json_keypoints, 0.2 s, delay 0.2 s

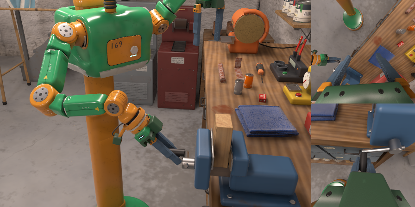R 471 -57 925, 47 52 -71, 71 -70 -5, 20. L 335 174 1188, 0 0 -100, 0 100 0, 80. Camera 958 -504 1435, -70 54 -46, 61 79 0
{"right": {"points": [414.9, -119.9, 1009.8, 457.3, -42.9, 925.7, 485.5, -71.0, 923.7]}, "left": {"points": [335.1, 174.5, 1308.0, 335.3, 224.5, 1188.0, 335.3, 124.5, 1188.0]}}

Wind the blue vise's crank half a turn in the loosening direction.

{"right": {"points": [441.2, -146.3, 965.9, 491.6, -80.0, 878.3, 512.5, -100.4, 879.8]}, "left": {"points": [336.7, 175.4, 1307.3, 336.7, 225.5, 1187.3, 336.7, 125.5, 1187.3]}}
